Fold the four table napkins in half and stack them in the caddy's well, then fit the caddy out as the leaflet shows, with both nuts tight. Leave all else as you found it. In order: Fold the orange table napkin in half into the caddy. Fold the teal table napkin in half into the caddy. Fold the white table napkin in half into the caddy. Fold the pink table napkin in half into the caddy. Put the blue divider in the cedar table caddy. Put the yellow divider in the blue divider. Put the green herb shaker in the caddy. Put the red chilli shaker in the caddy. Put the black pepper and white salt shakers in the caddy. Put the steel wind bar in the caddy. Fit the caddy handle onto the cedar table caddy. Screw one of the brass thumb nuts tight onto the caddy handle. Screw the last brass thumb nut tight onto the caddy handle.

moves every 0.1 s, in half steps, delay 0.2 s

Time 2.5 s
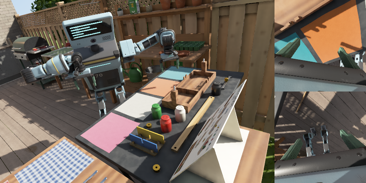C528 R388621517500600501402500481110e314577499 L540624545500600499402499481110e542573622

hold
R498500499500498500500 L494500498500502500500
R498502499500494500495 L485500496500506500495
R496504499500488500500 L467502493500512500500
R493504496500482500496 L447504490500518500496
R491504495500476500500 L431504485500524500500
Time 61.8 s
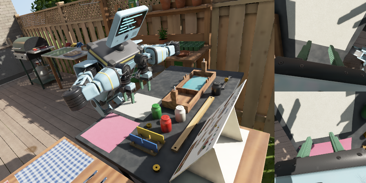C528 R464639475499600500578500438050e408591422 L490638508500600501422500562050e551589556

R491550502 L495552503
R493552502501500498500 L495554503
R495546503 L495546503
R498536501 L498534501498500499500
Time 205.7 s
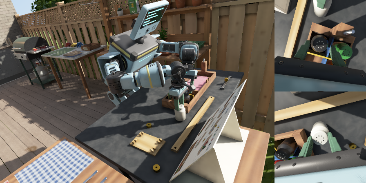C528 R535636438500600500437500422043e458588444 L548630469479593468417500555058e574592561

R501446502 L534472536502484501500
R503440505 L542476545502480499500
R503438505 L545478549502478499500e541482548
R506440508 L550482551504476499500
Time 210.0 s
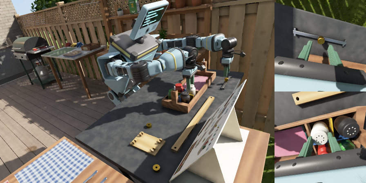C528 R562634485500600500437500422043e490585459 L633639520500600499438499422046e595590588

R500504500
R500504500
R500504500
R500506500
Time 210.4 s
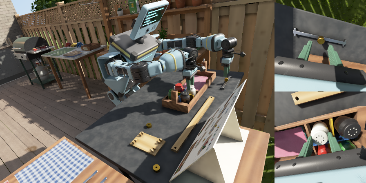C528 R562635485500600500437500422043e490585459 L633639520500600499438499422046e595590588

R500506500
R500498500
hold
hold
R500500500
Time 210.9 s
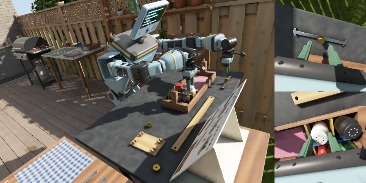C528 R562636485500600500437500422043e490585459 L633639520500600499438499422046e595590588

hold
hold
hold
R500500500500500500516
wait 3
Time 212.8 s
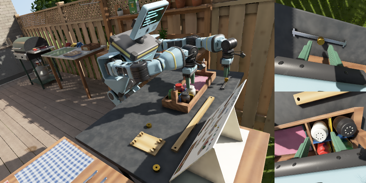C528 R562630484500600500440500420059e489583459 L633640520500600499438499422046e594591587

R500474463500474500500 L501510498
R499474458500470500500 L501510498
R499478456500468500500 L500510500
R499484456500468500500 L500508500
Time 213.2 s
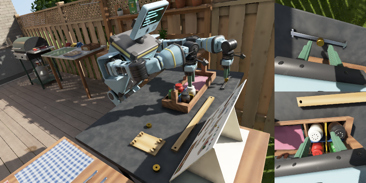C528 R562624476500600500455500410059e488581458 L633642520500600499438499422046e594592587

R497492458500468500500 L500508500
R493498457500468500497e489496493 L500508500
R493504459500466500500e486498492 L500508500
R493508459498466499500 L500506500
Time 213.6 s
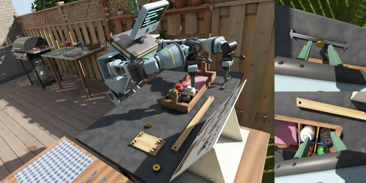C528 R561622467500600501478501402056e486580457 L633644520500600499438499422046e594593587

R491510458498466499500 L500506500
R491508458500466500500 L500504500
R491508458500464500500 L500506500
R493510459500464500497 L500506500
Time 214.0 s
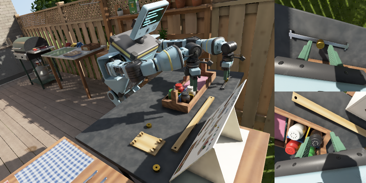C528 R559623458500600500504500400056e483582455 L633645520500600499438499422046e594594587

R493510459500466500500 L500506500
R493508459500466500500 L500506500
R491508458500466500500 L500506500
R491510458498466499500 L500506500
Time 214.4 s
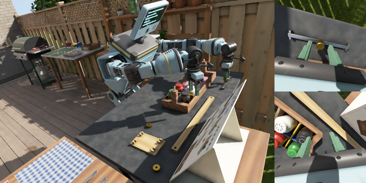C528 R558625449500600501530501405053e482583454 L633647520500600499438499422046e594595587

R492514461498466499500 L500506500
R493518463500468500497e499500498 L500506500
R495524465500470500500 L500506500
R496528468500470500500 L500506500
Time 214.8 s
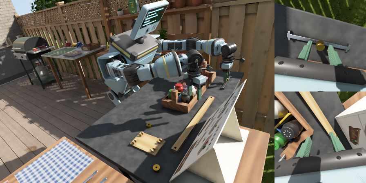C528 R556628441500600500553501415050e480584453 L633648520500600499438499422046e594595587

R495538472500472500500 L500506500
R497540474498474499500 L500506500
R496540476498476499500 L500506500
R497532481500478500500 L500504500
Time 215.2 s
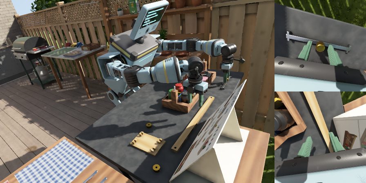C528 R555636434500600500569500428050e480588453 L633649520500600499438499422046e594596587

R497522487500484500500 L500502500
R500514492500492500500
hold
hold
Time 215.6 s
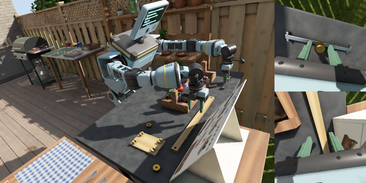C528 R554641431500600500577500437050e480590452 L633650520500600499438499422046e594596587

R500500500
hold
L500500500502500501460
L500500500502500501460
L500500500500500500460
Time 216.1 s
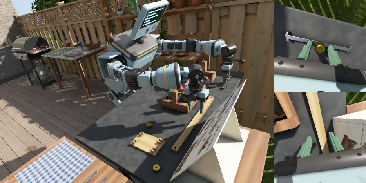C528 R554641431500600500577500437050e480591452 L633650520500600500438500422046e594596587

hold
hold
L500500500500500500461
hold
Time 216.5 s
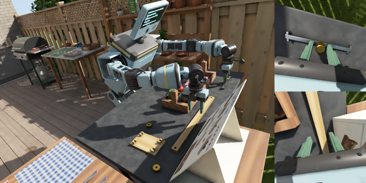C528 R554641431500600500577500437050e480591453 L633650520500600500438500422025e594596587

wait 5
L500498500
L500494500
L500486500
L498476499
L496468499501504498500
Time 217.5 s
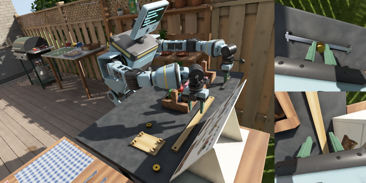C528 R554641431500600500577500437050e480591452 L633649520500600500438500422023e594596587

L492460500501508498500
L488450499500512500500
L482442499500518500500
L475442499500524500500
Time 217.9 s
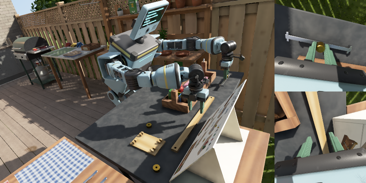C528 R554641431500600500577500437050e480591452 L632641520500600500434500425023e595592588

L471446498500528500500e503470511
L469462500499530502500e505476514
L468476502499530502500
L468490504502530501500
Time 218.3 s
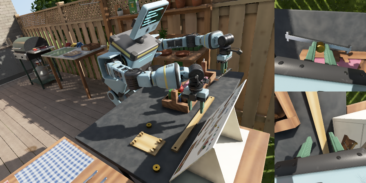C528 R554641431500600500577500437050e480590453 L627631520501600500422501438023e595588590

L468492502500532500500
L468496502500532500500
L468498502499532502500
L466498501499532502500
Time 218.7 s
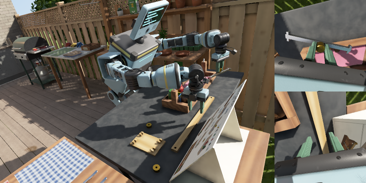C528 R554641431500600500577500437050e480591452 L619629520501600500408501460023e597587594

L468498502500530500500
L466496501500530500500
L466496501500532500500
L468498502500532500500e502494507
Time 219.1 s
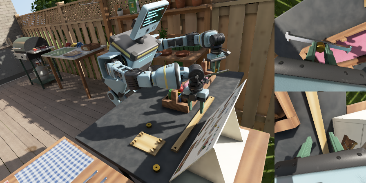C528 R554641431500600500577500437050e480591452 L612629521501600500401501483023e598587596

L468498502500532500500
L466498503499532502500
L465498505499530502500
L465498505500528500500
